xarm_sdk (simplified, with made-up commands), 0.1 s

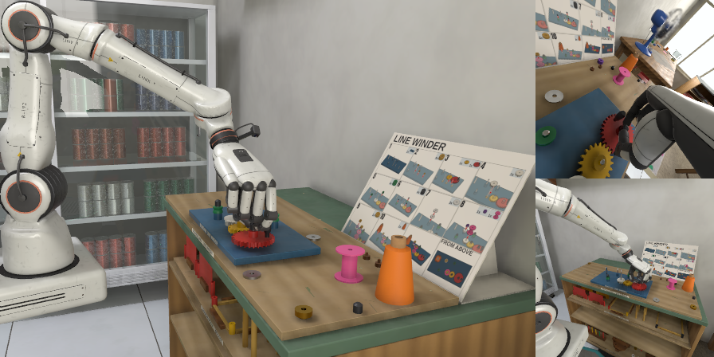R 444 -321 69, -1 0 -100, 7 -100 0, 1, tips 24 51 155, 26 82 156, 9 64 89, -14 61 79, -31 59 72. Base. Camera -91 -1173 389, 55 81 -20, 83 -56 2
arm.set_servo_cartesian([443.7, -321.4, 68.8, -179.8, 0.5, 4.1])
arm.set_gripper_position(4)
arm.move_thumb(24.2, 51.0, 154.9)
arm.move_index(25.6, 82.3, 156.2)
arm.move_middle(9.4, 63.7, 89.3)
arm.move_ring(-14.1, 60.6, 79.5)
arm.move_little(-31.5, 59.4, 72.2)
base.move(0.0, 0.0, 0.0)

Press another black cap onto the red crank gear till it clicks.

arm.set_servo_cartesian([443.3, -321.4, 69.2, -179.8, 0.3, 4.1])
arm.set_gripper_position(8)
arm.move_thumb(24.2, 50.0, 154.9)
arm.move_index(25.6, 83.3, 156.2)
arm.move_middle(9.4, 63.7, 89.2)
arm.move_ring(-14.3, 60.8, 79.3)
arm.move_little(-30.4, 58.7, 72.6)
base.move(-0.1, 0.1, 0.0)
